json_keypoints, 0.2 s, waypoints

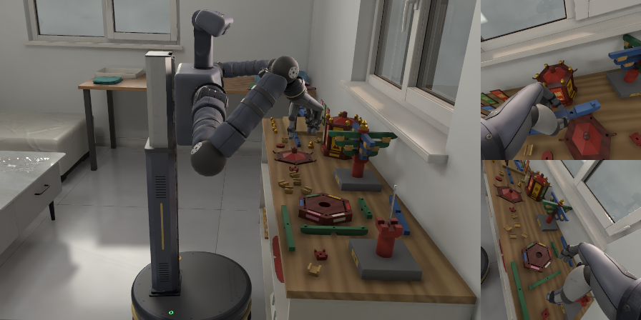R 340 -400 333, 0 0 -100, 82 57 0, 73, tips 15 3 124, 24 91 126, 6 91 126, -10 40 66, -22 39 59. L 502 328 241, 6 -39 -92, -99 -15 0, 5, tips 15 -32 124, 16 -60 125, 7 -45 63, -10 -42 56, -22 -41 51. Base. Camera 41 -1598 694, 9 93 -35, 100 -9 3
{"right": {"points": [340.0, -400.8, 453.5, 302.3, -426.8, 333.3, 378.6, -374.2, 333.7], "thumb": [15.2, 3.0, 124.3], "index": [23.8, 90.7, 125.7], "middle": [6.2, 90.7, 125.6], "ring": [-10.0, 40.3, 65.8], "little": [-21.7, 39.2, 59.3]}, "left": {"points": [495.1, 374.5, 351.2, 490.0, 326.2, 240.8, 514.8, 330.0, 240.8], "thumb": [15.2, -32.5, 123.9], "index": [15.6, -60.3, 125.1], "middle": [6.6, -44.7, 62.6], "ring": [-10.3, -42.0, 56.2], "little": [-21.6, -41.3, 51.1]}, "base": [0.0, 0.0, 0.000]}

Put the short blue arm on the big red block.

{"right": {"points": [340.0, -401.2, 453.3, 302.0, -427.3, 333.1, 378.8, -374.2, 333.5], "thumb": [15.3, 2.3, 124.3], "index": [23.8, 90.9, 125.7], "middle": [6.2, 90.8, 125.7], "ring": [-10.0, 40.2, 65.8], "little": [-21.3, 38.8, 59.0]}, "left": {"points": [507.4, 330.4, 378.0, 506.0, 282.4, 267.5, 525.7, 286.0, 267.6], "thumb": [17.0, -45.0, 120.3], "index": [17.5, -48.3, 121.2], "middle": [6.5, -44.9, 63.2], "ring": [-10.1, -41.9, 56.2], "little": [-21.2, -41.3, 51.1]}}
